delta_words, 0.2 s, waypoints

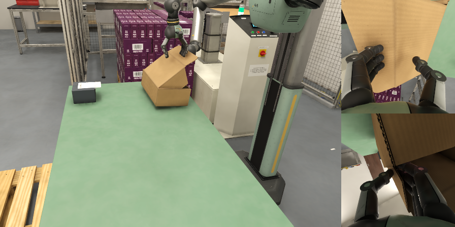R -20 466 1413, -69 28 -67, 65 -19 -74, 0, tips 0 -19 145, 23 -1 145, 0 -1 146, -23 1 146. L 36 344 1272, 10 99 3, -95 11 -29, 65, tips 0 43 145, 23 -40 147, 0 -40 147, -23 -40 146. Base. Camera 587, 2 48 88, 100 -4 0

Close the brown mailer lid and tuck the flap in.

R left 1 up 1 away 1 tipaway 0 close 1t500506498i500499500m500494497r500492497 L down 14 away 1 tipnear 1 tipleft 1 open 1t500500500i500500500m500500500r500499500 B500500500
